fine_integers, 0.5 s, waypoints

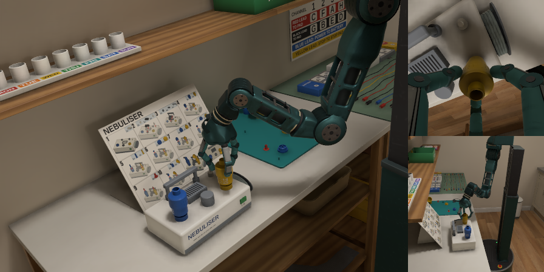R 292 347 151, 0 0 -100, -72 -70 0, 48, tips 0 -32 152, 28 16 153, -27 16 153. Base. Camera -641 886 827, 78 -41 -47, -52 -84 -13
29152,34688,15110,-28936,12226,-35,4797,0,-3233,15236,2847,1644,15257,-2741,1582,15304,0,0,0

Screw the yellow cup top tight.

29106,34637,15111,-25175,18765,51,3055,0,-2337,14925,1489,910,14771,-1335,779,14787,-12,-1,6
